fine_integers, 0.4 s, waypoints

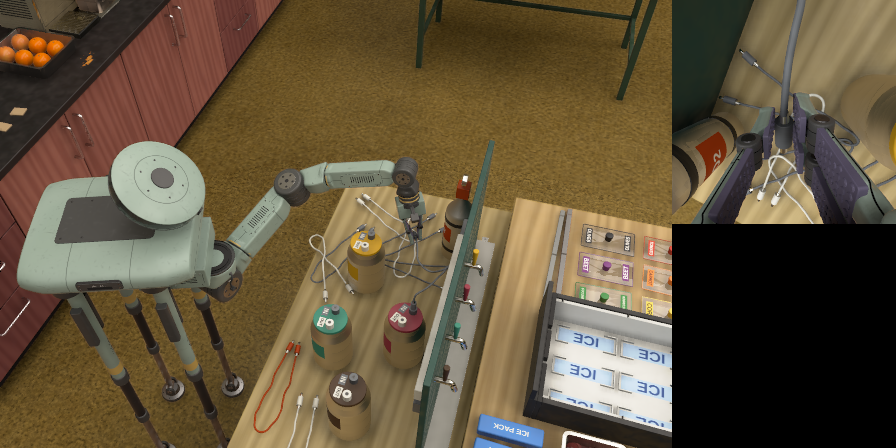R 841 132 236, 15 -17 -98, -99 -9 -13, 15. Base. Camera 595 -1219 1822, 0 67 -75, 100 -4 -4
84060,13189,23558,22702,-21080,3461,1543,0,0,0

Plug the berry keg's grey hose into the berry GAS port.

83872,11210,38361,22862,-25673,3067,0,-7,24,1
